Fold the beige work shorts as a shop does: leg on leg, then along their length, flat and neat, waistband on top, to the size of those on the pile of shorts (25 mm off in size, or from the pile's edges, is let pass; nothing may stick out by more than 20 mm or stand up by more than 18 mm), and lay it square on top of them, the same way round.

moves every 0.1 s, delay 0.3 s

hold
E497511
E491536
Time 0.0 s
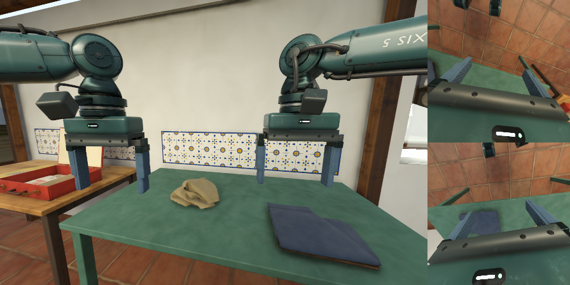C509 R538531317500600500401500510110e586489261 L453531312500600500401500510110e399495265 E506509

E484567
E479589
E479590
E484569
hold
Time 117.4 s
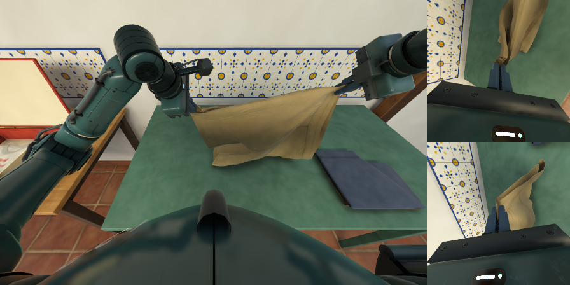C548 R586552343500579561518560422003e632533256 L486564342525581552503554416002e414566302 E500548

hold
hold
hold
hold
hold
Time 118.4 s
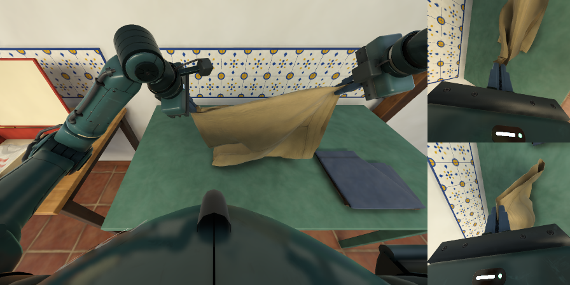C548 R586552343500579561518560422003e632533256 L486564342525581552503554416002e414566302 E500548

hold
hold
hold
R500500501 L499500500 B499499500
R498500501 L497500501 B499498500
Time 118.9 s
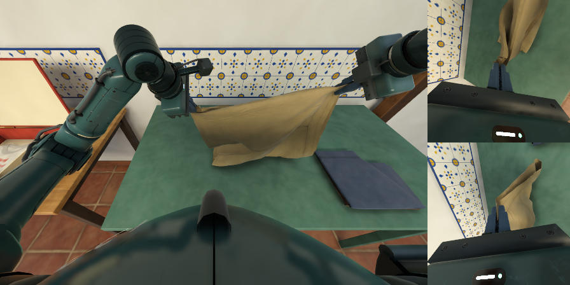C548 R586552343500579561518560422003e632533256 L486564342525581552503554416002e414566302 E500548

R496499501 L496500501 B499496500
R495499502 L495500502 B498495500
R494500503e498495505 L494500503 B497493500
R493500503 L492499503 B496492500
R491499503 L490500503 B496491500
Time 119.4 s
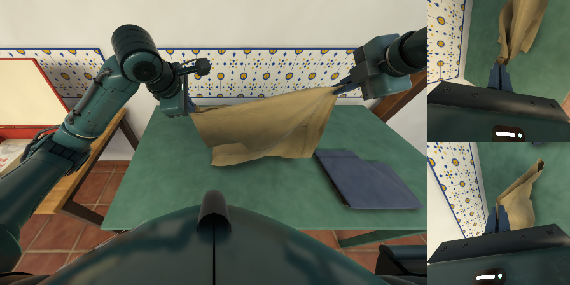C548 R584552344500579561518560422003e632533257 L485564342525581552503554416002e413566302 E500548

R490500504 L489500504 B496490500
R489499505 L488500505 B495489500
R488499505 L488500506 B495487500
R487499505 L487500505 B494487499
R486500506 L486499506 B494486499
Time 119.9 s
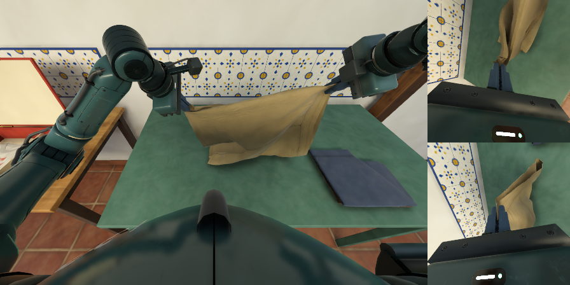C548 R580552346500579561518560422003e630532262 L480564344525581552503553416002e409567299 E500548

R486500506 L484500506 B494485500
R485499506 L484500506e487497494 B494485500
R485500506 L485500507 B493485500
R484499506 L484499507 B493484500
R484499506500500501500 L484499506 B493484500
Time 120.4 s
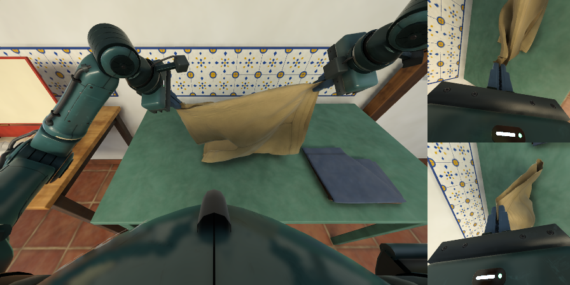C548 R572552350500579561518560422003e627530269 L472564348525581552503553416002e403566296 E500548

R485500507e492495513 L484500506 B493484500
R485500507e492494512 L484500506 B493485499
R485499506 L484500506 B494485499
R485500505 L485501506 B494485500
R486499506 L486500506 B494486500
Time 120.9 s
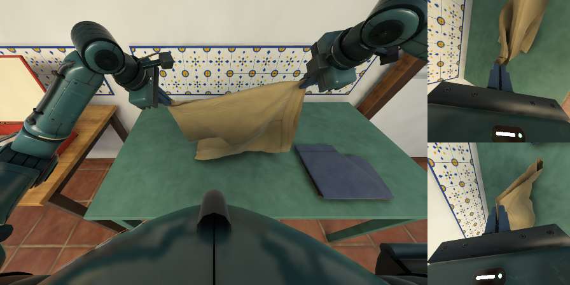C548 R564552353500579562517561422003e623529277 L464564351525581552503554416002e398566293 E500548

R487499505 L487500505 B494487500
R488499504 L487500505 B495488500
R489500504 L488500505 B495488500
R490500505 L489499505 B496489500
R491500504 L491499504 B496491500
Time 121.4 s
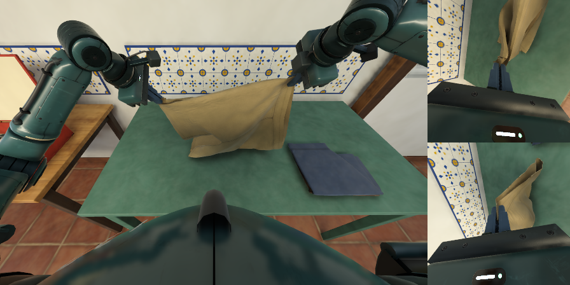C548 R557552356500579562518561422003e618527283 L457564354525581552503553416002e395565290 E500548

R492500503 L492500503 B497492500
R493500502 L493501502 B497494500
R495499502 L494500502 B497495500
R497499501 L496500502 B498496500
R498499500 L497500501
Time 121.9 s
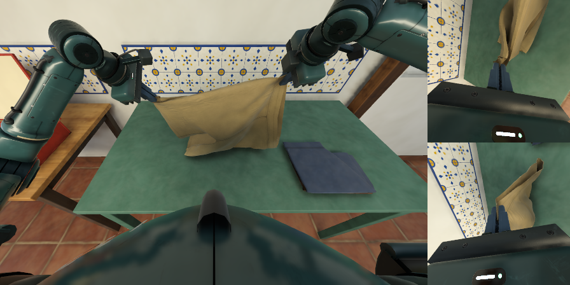C548 R552552358500579562518561422003e615527287 L452564356525581552503553416002e392565289 E500548

hold
L499500500
hold
R500499500
hold
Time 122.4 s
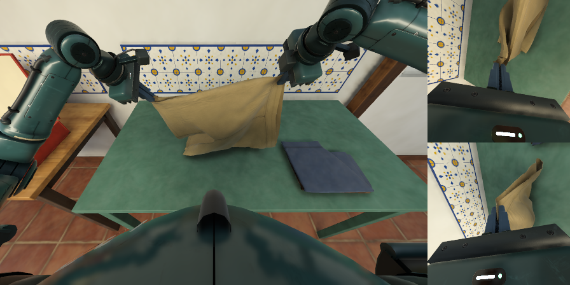C548 R551552359500579562518561423003e614527287 L451564357525581552503553416002e392565288 E500548

hold
hold
R500500500
hold
hold
hold
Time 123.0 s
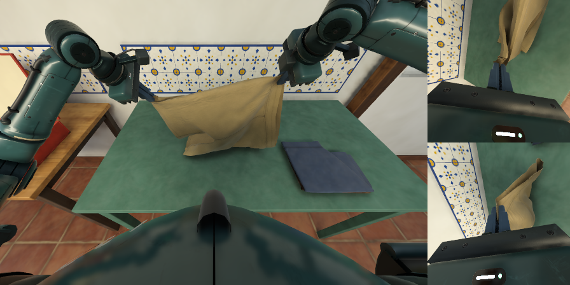C548 R551552359500579562518561423003e614527288 L451564357525581552503553416002e392565288 E500548

hold
hold
R500504500500501501500 L500503498500499500500
R500509502499502501500 L500508496500497500500
R501517503497503502500 L500514493500496501500
R500521503496503503500 L500518490500495502500
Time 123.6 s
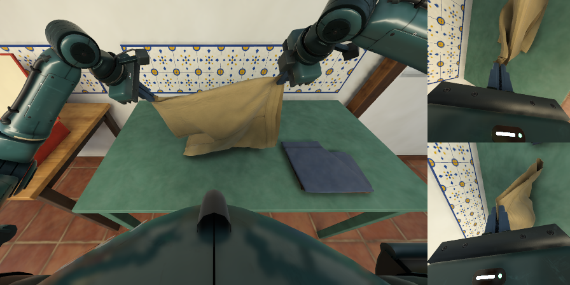C548 R551552359500579562517561423003e614527288 L451564357525581552503554416002e392565288 E500548

R500522499497504504500 L501519488499496501500
R500520494497503503500 L501516486498497501500
R501519488497503502500 L500513484498499501500
R500517484498503502500 L500511482498501501500
R500517481498503502500 L501510482498502501500
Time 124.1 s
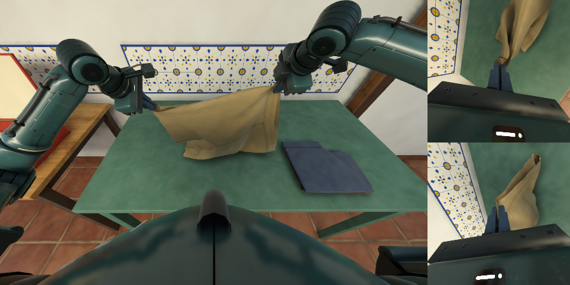C548 R551562359500581558510558419003e614531288 L451572352520582553508553416002e390569284 E500548

R500516480498503502500 L501509481498503501500
R500517480498502502500 L501509481498503501500
R500517480498502502500 L500509481498503501500
R500516480498503502500 L501510481497502501500
R500516481498503502500 L501509482497502501500
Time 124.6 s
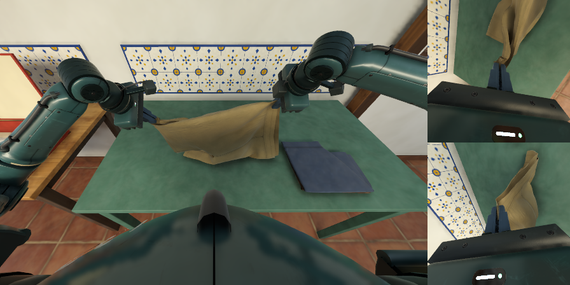C548 R551572349500584555503555416003e618535285 L452578342520584550505550414002e387571278 E500548

R499516481498503501500e506503494 L500510482498502501500
R499517480497502501500e504502495 L500509481498503501500
R500516480497502502500 L501509481498503501500
R500516480497503502500 L501509481497502501500
R500516480497503501500 L501510482496502501500
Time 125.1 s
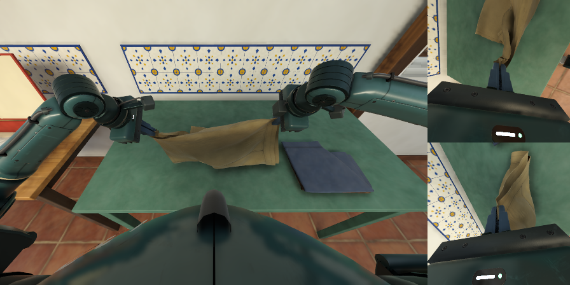C548 R551581339500585552498552415003e620537281 L452583332521586546500547412002e384572273 E500548

R500517480496503501500 L500510482496502501500
R501518480494502501500 L500510483495502501500
R501518480493502500500 L501509483493502501500
R501518480492502499500 L501509483491502500500e497497497
R501518479491502499500 L501510484491502500500
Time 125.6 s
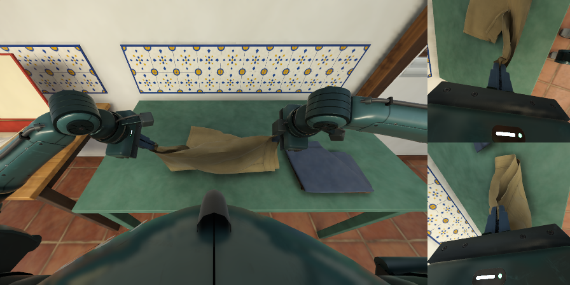C548 R551590328500589546492546411003e622541279 L452588323521590539496541409002e381572268 E500548

R501518479491502500500 L500510484492502500500
R502518479491502500500 L500509484492502500500
R502518479491502499500 L500509483491501500500
R501518479491502499500 L501509484491501500500
R501518480491502499500 L501509484492502500500
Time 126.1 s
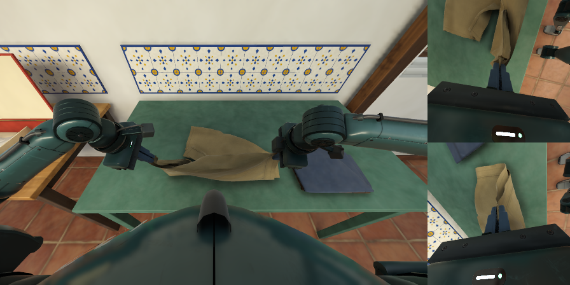C548 R552599318502594534489534406003e622544278 L452593315522594526493528404002e380572266 E500548

R501517480491502499500 L501509483492502500500
R501517479490502500500 L500509483491502500500
R501518478491502500500 L500509483491502500500
R502518479491503499500 L500509484492502501500
R501516480491502499500e499504501 L500508484492501501500
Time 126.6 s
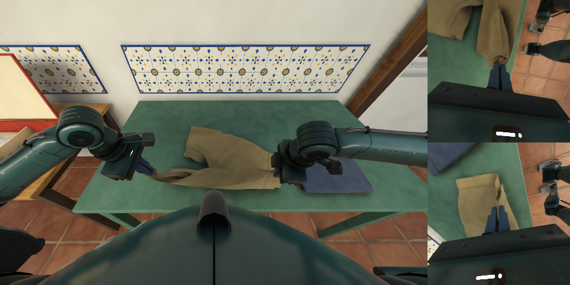C548 R552608307505598518486518403003e622547278 L453598306522597511490513401002e380573265 E500548

R501512485493501500500e498501501 L500506488494501500500
R500508491496501500500 L500504492496501500500
R500504496
R500501498499500500500 L500500499499500500500
L500500500
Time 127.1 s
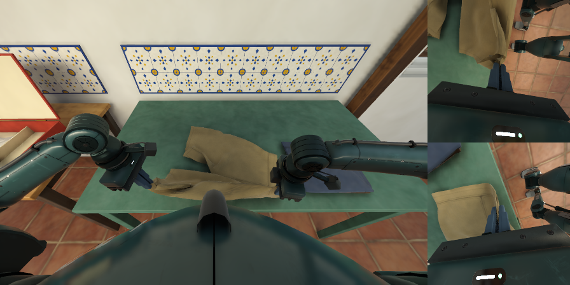C548 R553616298506600503483504402003e622549278 L453602299522598498488500401002e380574263 E500548

hold
hold
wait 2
R500501499499500500500 L500503498
R500502497 L500506495499501499500
R500504494498500499500 L500510491498501499500
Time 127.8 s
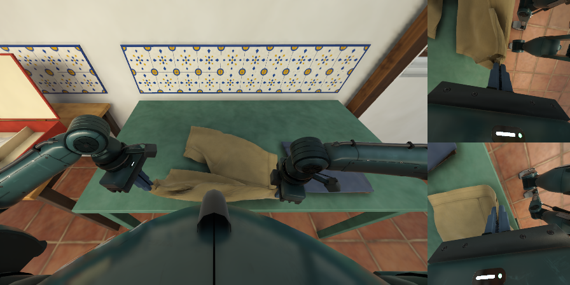C548 R553616297506600502483503402003e622549278 L453602298522598496487499401002e380574263 E500548

R500504492497500499500 L500513489497502499500
R500505491496500499500 L500514488497502499500
R501505491496501500500 L500514488497502498500
R501505491497501500500 L500515487497502498500
R500505491497500499500 L500515488497502498500
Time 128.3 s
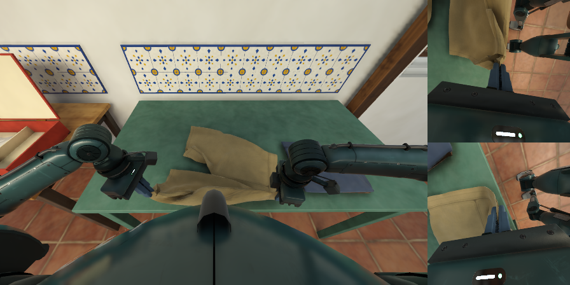C548 R553618294507600498483499401003e621550278 L453608294523597492485496401002e378574259 E500548

R500505492497500499500 L500514488497502498500
R500505492497500499500 L500514488497502499500
R501505491497500499500 L500515487497502499500
R500505491497500499500 L500515487497502498500
R500505492496500500500 L500514488
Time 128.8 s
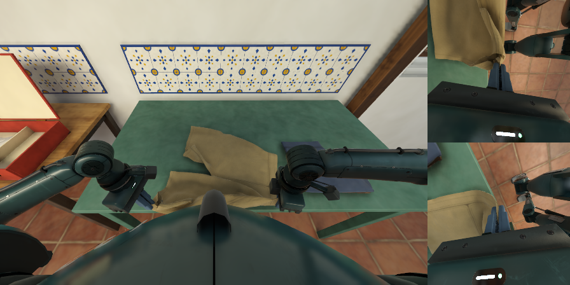C548 R553621289509599492482494402003e621552278 L453616287526595486481491402002e376574254 E500548

R500505492497500500500 L500513489498501499500
R501504494498500499500 L501511491498502499500
R500502496498500499500 L500507494498501499500
R500501498 L500503497
R500500499
